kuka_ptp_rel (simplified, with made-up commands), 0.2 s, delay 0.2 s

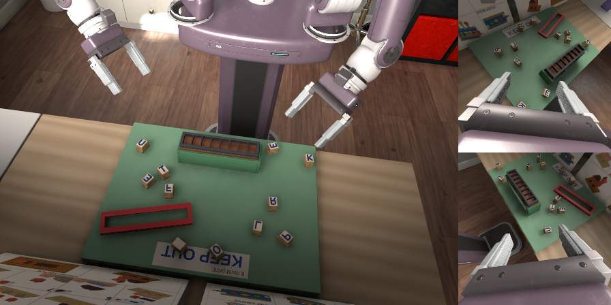R joints 55 25 7 133 54 51 7, 305 -294 202, 36 58 -73, 91 -40 13, 94. L joints 17 2 39 124 95 39 25, 384 141 195, 43 -53 -73, -75 -66 4, 94. Torso joints 694. Base. Camera 899 -1 765, -59 -3 -81, -13 99 5

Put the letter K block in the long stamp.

L: PTP_REL {A1 2.71, A2 3.96, A3 -1.49, A4 -2.79, A5 -8.96, A6 2.22, A7 -1.27}
L: GRIP(43.5)
